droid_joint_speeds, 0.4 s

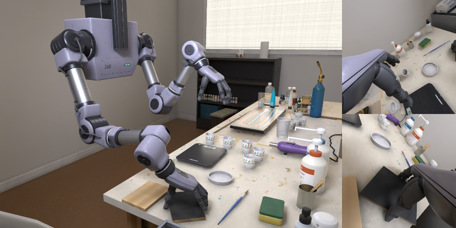R joints 22 6 80 32 -73 -45, 580 -239 13, 2 1 -100, 74 67 2, 96, tips 15 -13 123, 26 104 125, 5 106 125, -16 105 121, -39 97 106. L joints 28 -15 124 164 113 171, 510 96 288, 0 0 -100, -100 0 0, 96, tips 15 12 123, 26 -105 124, 5 -106 125, -16 -106 122, -40 -102 103. Torso joints 663. Base. Camera 963 -889 510, -54 80 -26, 83 55 -1

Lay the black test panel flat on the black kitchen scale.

[0.00, -0.01, 0.01, -0.01, 0.00, 0.00, 0.15, 0.001, 0.067, 0.005, -0.004, -0.049, 0.012, 0.000, -0.010, 0.002, 0.000, -0.014, 0.001, 0.002, -0.004, 0.003, 0.00, 0.00, 0.00, 0.00, 0.00, 0.00, 0.00, 0.000, 0.000, 0.000, 0.000, 0.000, 0.000, 0.000, 0.000, 0.000, 0.000, 0.000, 0.000, 0.000, 0.000, 0.000, 0.000, 0.000, 0.000, 0.000]
